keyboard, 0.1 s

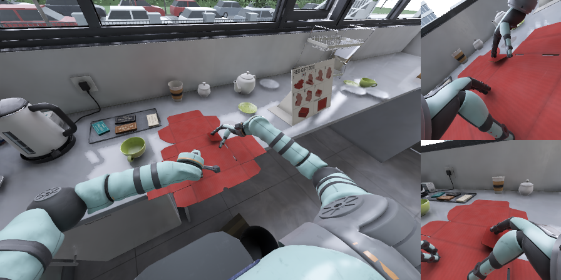R 52 490 449, -64 70 -31, -34 10 93, 81, tips 13 -10 103, 18 85 105, 4 90 105. L -21 516 323, 16 98 8, 18 5 -98, 81, tips 13 11 103, 18 -89 104, 4 -90 106. Base. Head -25 42. Camera 1380, 3 74 67, 100 -5 0

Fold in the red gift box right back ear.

R> d6 r13 w2 i1 j1 x3 thumb 0 7 1 index 0 -5 1 middle 0 -2 0 L> r1 x9 thumb 0 -1 0
